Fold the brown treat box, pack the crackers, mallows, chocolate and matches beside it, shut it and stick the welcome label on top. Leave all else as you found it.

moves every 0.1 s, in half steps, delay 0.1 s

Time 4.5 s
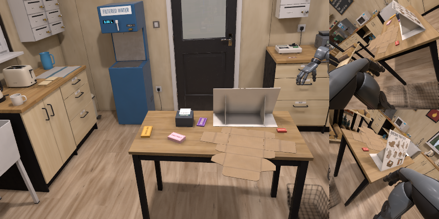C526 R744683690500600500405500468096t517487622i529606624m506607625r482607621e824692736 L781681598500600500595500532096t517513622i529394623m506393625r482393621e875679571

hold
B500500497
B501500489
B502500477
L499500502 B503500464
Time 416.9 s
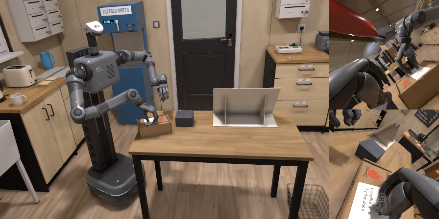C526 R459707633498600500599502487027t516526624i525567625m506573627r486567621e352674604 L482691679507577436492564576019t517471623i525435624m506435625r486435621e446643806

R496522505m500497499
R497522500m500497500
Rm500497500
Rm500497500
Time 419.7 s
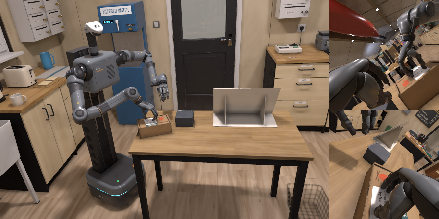C526 R457707642498600501599502487047t517517624i527579625m506581625r485575621e353677607 L482691679507577436492564576019t517471623i525435624m506435625r486435621e446643806

R481452497500518500500i500496500m500495500
R467444496500526500500i500497500m500494500
R454442498500528500500i500498500
R439446501499528502500e485498496
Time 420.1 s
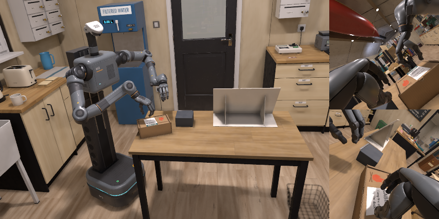C526 R452696642498600501596502472042t517518624i526576625m506577625r485575621e353677607 L481691679507577436492564576019t517471623i525435624m506435625r486435621e446643806

R429452504499528502500e480500496
R424456504500526500500e476504501
R424462507500522500500e477528525
R440470507499518502500e488578592
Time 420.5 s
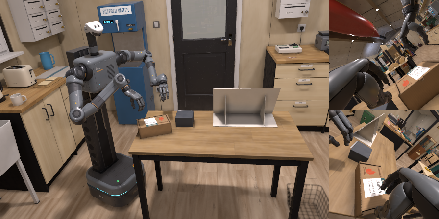C526 R436685642499600501588501453041t517518624i526575625m506576625r485575621e349677606 L481691679507577436492564576019t517471623i525435624m506435625r486435621e446643806

R458482504500514503500e501596636
R476494504e503558596
R492500501e502516535
R498502496499500502500
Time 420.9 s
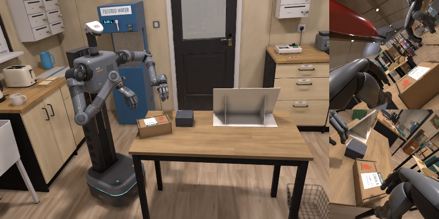C526 R429682644499600502584502446041t517518624i526575625m506576625r485575621e347692627 L482691680507577436492564576019t517471623i525435624m506435625r486435621e446643806

R500502497
hold
hold
hold
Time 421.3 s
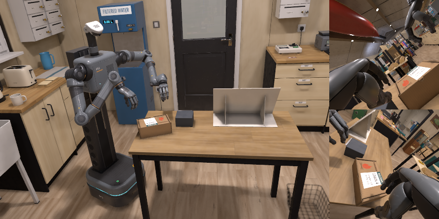C526 R428682643498600502584502446041t517518624i526575625m506576625r485575621e347692627 L481691679507577436492564576019t517471623i525435624m506435625r486435621e446643806

hold
hold
hold
L500500500
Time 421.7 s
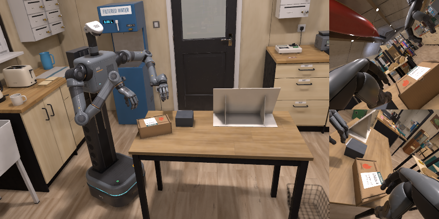C526 R429682643498600502584502446041t517518624i526575625m506576625r485575621e347692627 L481691679507577436492564576019t517471623i525435624m506435625r486435621e446643806

hold
hold
hold
hold
hold
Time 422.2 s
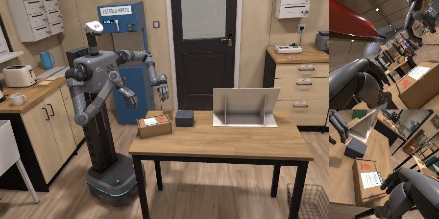C526 R429682643498600502584502446041t517518624i526575625m506576625r485575621e347692627 L481691679507577436492564576019t517471623i525435624m506435625r486435621e446643806

hold
hold
hold
hold
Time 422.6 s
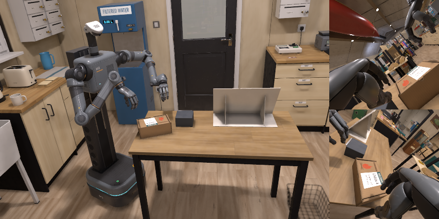C526 R429682643498600502584502446041t517518624i526575625m506576625r485575621e347692627 L481691679507577436492564576019t517471623i525435624m506435625r486435621e446643806

done
